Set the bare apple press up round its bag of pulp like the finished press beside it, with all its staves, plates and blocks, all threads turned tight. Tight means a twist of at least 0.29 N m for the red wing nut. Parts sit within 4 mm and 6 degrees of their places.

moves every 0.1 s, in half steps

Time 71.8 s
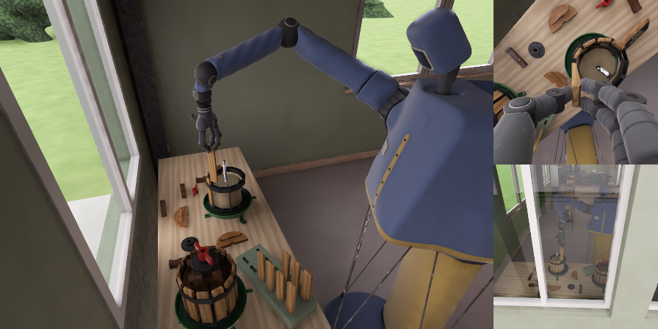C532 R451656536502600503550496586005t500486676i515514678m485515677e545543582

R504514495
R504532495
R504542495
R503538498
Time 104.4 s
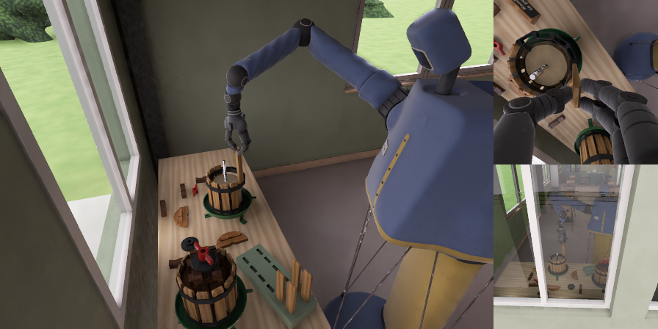C532 R483665545504600498587496450005t500486676i515514678m485515677e566546606

hold
hold
hold
R502496496
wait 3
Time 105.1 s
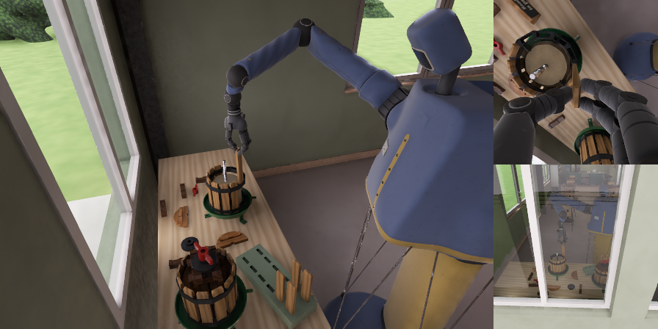C532 R483665545504600498587496450005t500486676i515514678m485515677e566546606

R506540498501502502500e492522506
R510582497501504504500e488542514
R509606498500504503500e479560516
R504600499e476560511
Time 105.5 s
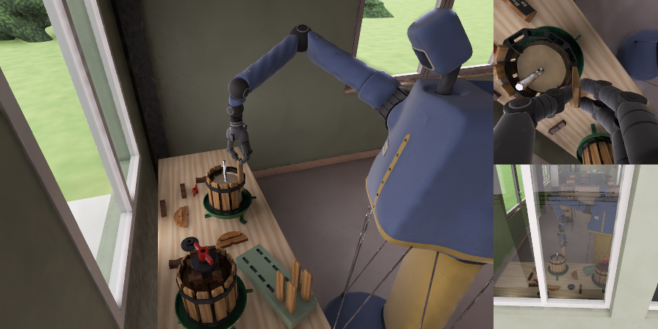C532 R484681545502600498585497448005t500486676i515514678m485515677e563553607

R503598498e474558505
R502594496
R505578496e481568512
R503562498e489572519
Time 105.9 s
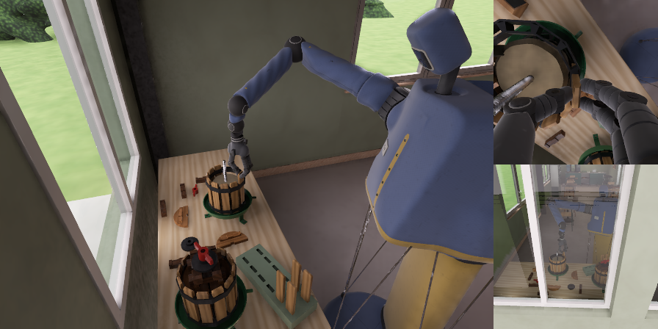C532 R484700544502600498585497448005t500486676i515514678m485515677e558565608

R502548499e494556515
R503542498
R503522498
hold
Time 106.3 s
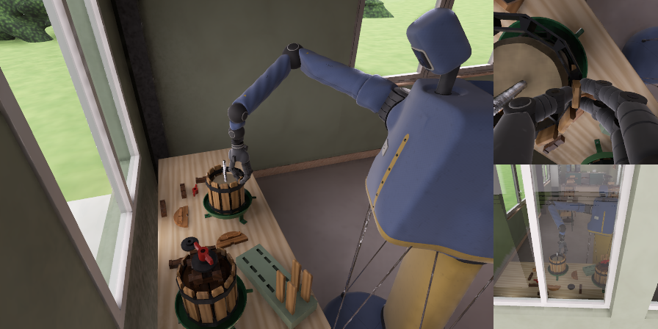C532 R484707545502600498585497448005t500486676i515514678m485515677e556573609

hold
hold
R503494498t500513495i500489496m500489496
Rt500499500i500499500m500499500
R503492498t500499500i500501500m500501500
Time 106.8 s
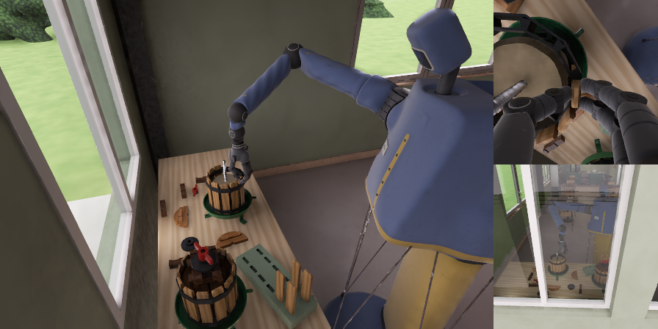C532 R484707544502600498585497448008t500484677i515515678m485515678e557573610

Rt500498500i500503500m500503500
R502492499t500498499i500504499m500504499
R500488497t500493500i500507500m500507500
R500472497t500492500m500505500
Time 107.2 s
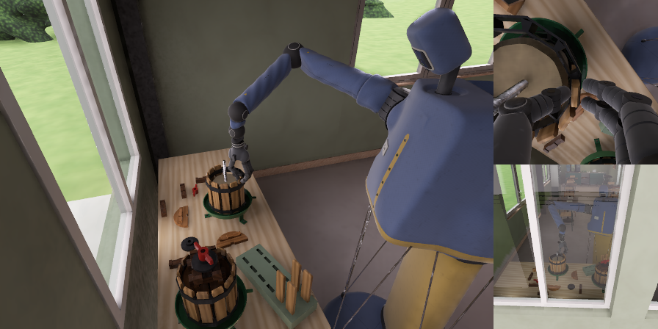C532 R484705545502600498585497448019t500479676i515520678m485521678e557572610

R502454493500498500500t500495500
R512436476500486500500t500498500
R522430453500474500500e503458488
R532452427501470502500m500501500e487466477
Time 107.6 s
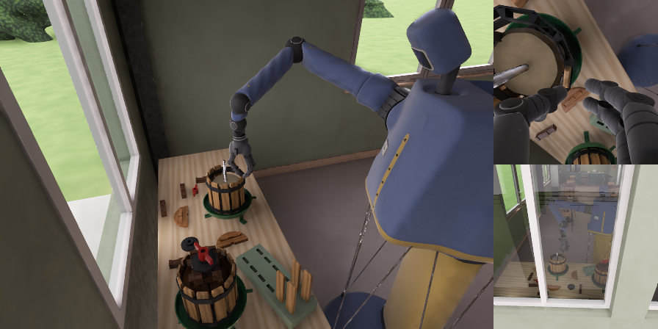C532 R487693539501600498591498459024t500476676i515523678m485522678e559565609

R539484407501472502500e472484471
R545508397500474500500e461498462
R545514397499476498500
R546514399500476500500
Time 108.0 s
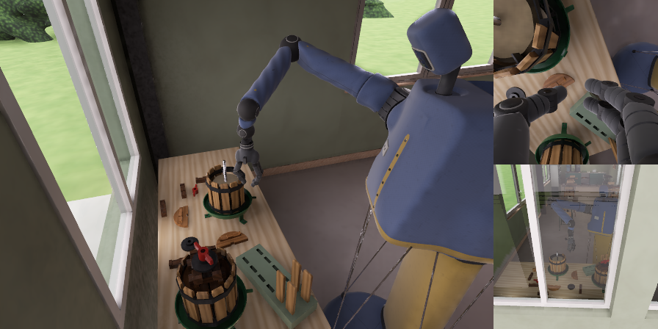C532 R496695518501600499597498476025t500476676i515523678m485523678e552563601

R548512398500474500500
R548510398500476500500e452506451
R548512398498476501500e452502444
R546512399498476501500e452504441
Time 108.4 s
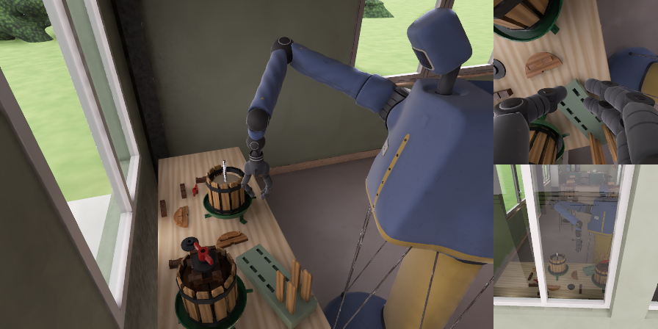C532 R505698497500600499600499494025t500476676i515523678m485523678e541563589

R546512399499474498500e450508435
R545512397499474498500e449510431
R545514397500476500500e447510422
R546514399500476500500e449512418
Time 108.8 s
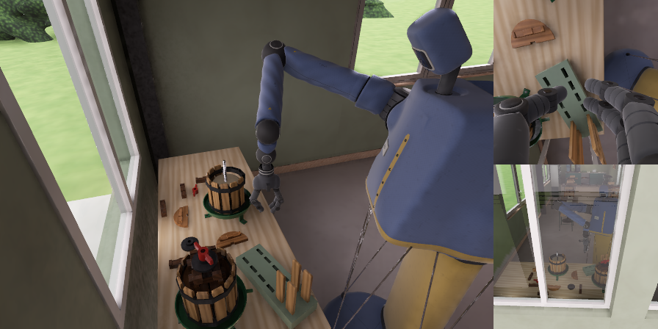C532 R514701477501600500599499512025t500476676i515523678m485523678e530563573

R546512399500476500500e452514418
R546512399498476501500e456516413
R546512399498476501500e459512410
R546512399500474500500
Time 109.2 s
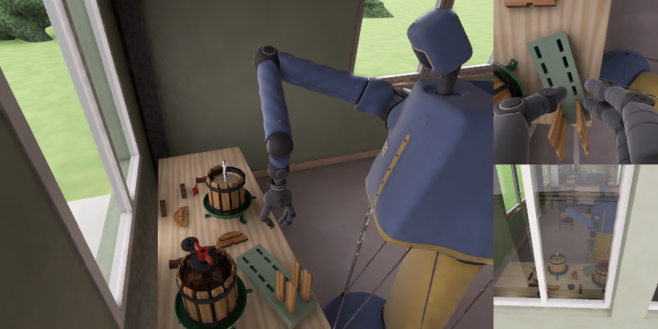C532 R524704456500600500596500529025t500476676i515523678m485523678e520565553

R544512400500474500500
R546514399500476500500
R546514399500476500500e472518398
R546520402500474500500e475522395
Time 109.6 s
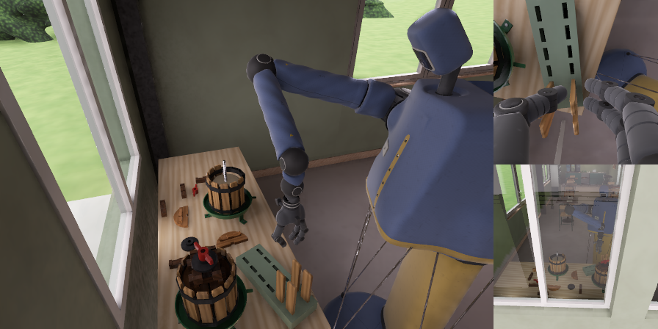C532 R533707435500600501589499546025t500476676i515523678m485523678e513568529

R541526408498474501500e481524403
R530534434498480501500e485530431
R516536465500486500500e490532460
R506524488e493522490
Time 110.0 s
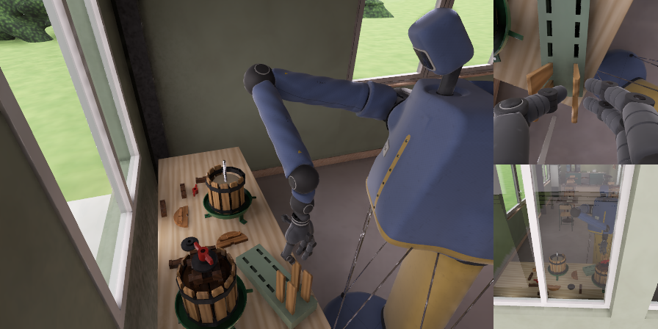C532 R538715424500600501582499558025t500476676i515523678m485523678e510574512

hold
R501498502498500501500
hold
hold
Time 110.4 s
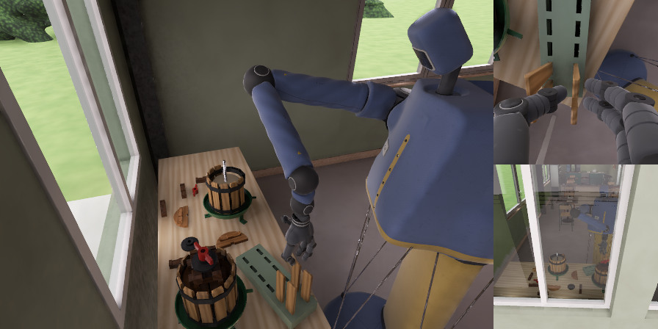C532 R538715424500600500582500558025t500476676i515523678m485523678e509575512

R500512497t500504500i500496500m500497500
R500524497i500495500m500496500
R502532499t500505500i500495500m500496500
R503530498t500505500i500495500m500496500
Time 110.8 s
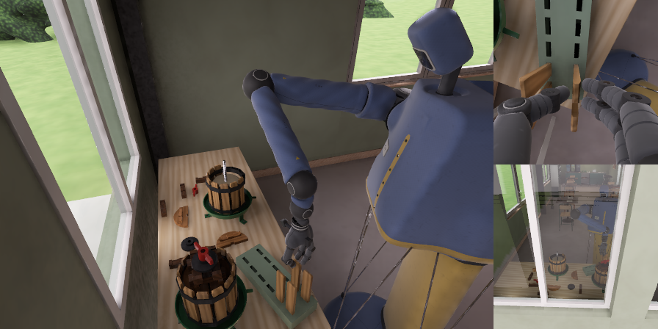C532 R538720424500600500582500558016t500480676i515518678m485519678e509578512

R503520498t500504500i500495500m500496500
R502506499500498500500t500505500i500495500m500496500
R502498499t500505500i500495500m500496500
R502498499500500500500t500499500i500500499m500496500
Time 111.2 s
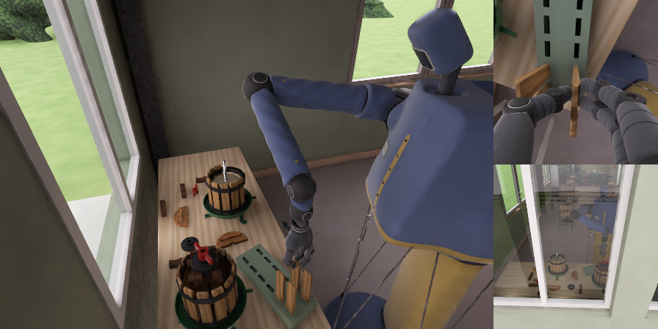C532 R538722424500600500581500558009t500484677i515515679m485516678e508581511

Rt500505498i500495498m500496499
Rt500516492i500487494m500489495
Rt500526487i500479491m500482492
R502494496t500528485i500478490m500480491
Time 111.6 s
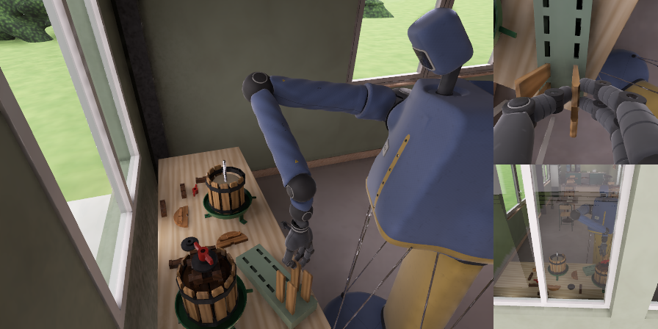C532 R538722424500600500581500558006t500485676i515513678m485514677e508581511

R502474496t500527486
R502452499
R500422500500502500500e515436519
R498400507500504500500
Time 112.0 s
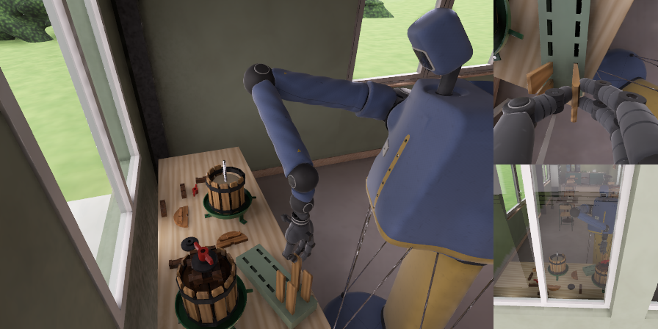C532 R538710424500600500582500557006t500486676i515513678m485514677e510574513

R489396529500508500500
R480410556500512500500
R470432579502514499500
R467448591502512499500
